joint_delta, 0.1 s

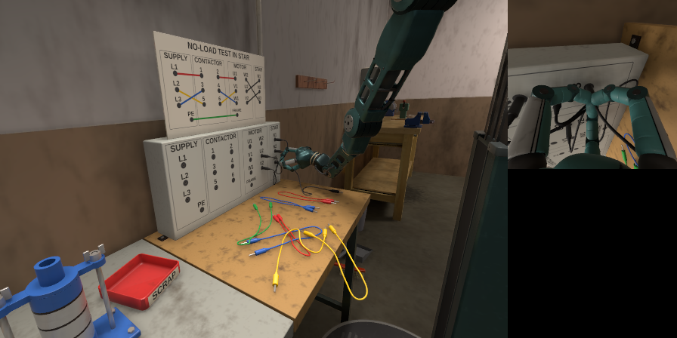R joints 48 26 24 143 -67 61, 556 -267 109, 95 14 -27, -30 48 -82, 0, tips 0 -9 134, 6 3 132, -6 4 131. Torso joints 722. Base. Camera 45 667 381, 55 -79 -27, -82 -57 -4

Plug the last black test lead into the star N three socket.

R497514482502494492507t500516489i479488483m519489485 B500500500
